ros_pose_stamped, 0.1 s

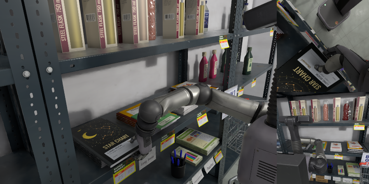R 434 192 39, 84 0 -54, -54 0 -84, 27, tips 13 20 104, 17 60 105, 3 60 105, -10 60 102. Base. Camera -24 595 459, 69 -65 -32, -70 -71 -5
pose: {position: {x: 0.4342, y: 0.1916, z: 0.0393}, orientation: {x: -0.621, y: 0.618, z: -0.341, w: 0.340}}
gripper: {position: 0.0273}
thumb: {thumb_x: 0.0128, thumb_y: 0.0199, thumb_z: 0.1042}
index: {index_x: 0.0175, index_y: 0.0596, index_z: 0.1048}
middle: {middle_x: 0.0033, middle_y: 0.0599, middle_z: 0.1051}
ring: {ring_x: -0.0104, ring_y: 0.0599, ring_z: 0.1019}
base: {forward: 0.0000, left: 0.0000, turn_left: 0.000}

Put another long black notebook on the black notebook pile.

pose: {position: {x: 0.4147, y: 0.1907, z: 0.0398}, orientation: {x: -0.621, y: 0.618, z: -0.343, w: 0.340}}
gripper: {position: 0.0272}
thumb: {thumb_x: 0.0130, thumb_y: 0.0200, thumb_z: 0.1042}
index: {index_x: 0.0175, index_y: 0.0593, index_z: 0.1049}
middle: {middle_x: 0.0033, middle_y: 0.0591, middle_z: 0.1051}
ring: {ring_x: -0.0104, ring_y: 0.0591, ring_z: 0.1018}
